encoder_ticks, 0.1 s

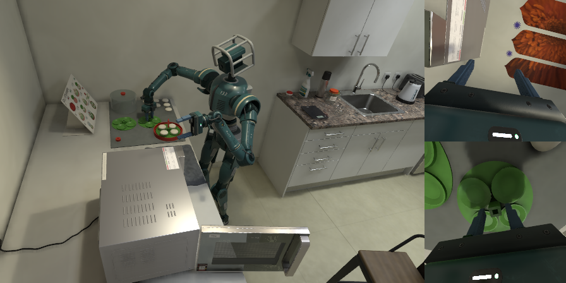R joints 82 73 -101 101 85 -73 95, 414 -401 941, -1 0 -100, -92 -39 1, 44. L joints 41 44 -12 125 23 -70 122, 560 291 1309, 100 -2 -9, 9 -2 100, 88. Torso joints 486. Base. Camera 1120 1242 2056, -51 -63 -59, -82 56 11
2983,2881,899,3192,3013,1220,3130,44,2519,2547,1913,3472,2305,1252,3436,88,486,0,0,2048

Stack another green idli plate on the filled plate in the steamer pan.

2973,2878,896,3188,3007,1232,3131,44,2519,2547,1913,3472,2305,1252,3436,88,486,0,0,2048
